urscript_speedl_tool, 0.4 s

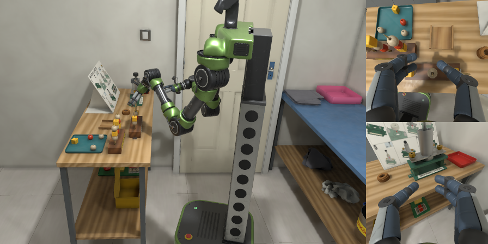R -117 784 2202, -88 34 32, 34 0 94, 32, tips 0 -26 146, 12 24 147, -12 24 147. L -279 721 1790, -57 81 -9, 1 12 99, 39, tips 0 29 145, 12 -28 146, -12 -28 146. Base. Camera 904, 2 42 91, 100 -4 0

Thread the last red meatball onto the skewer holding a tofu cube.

speedl(in_tool([0.000, 0.000, 0.000, 0.00, 0.00, 0.00]), a=5) # right
rq_move(190) # right
set_thumb([0.000, 0.000, 0.000]) # right
set_index([0.000, 0.000, 0.000]) # right
set_middle([0.000, 0.000, 0.000]) # right
speedl(in_tool([0.139, -0.145, 0.131, -0.42, 0.04, 0.51]), a=5) # left
rq_move(175) # left
set_thumb([0.000, 0.000, 0.000]) # left
set_index([0.000, 0.000, 0.000]) # left
set_middle([0.000, 0.000, 0.000]) # left
set_base([0.000, 0.000, 0.000])
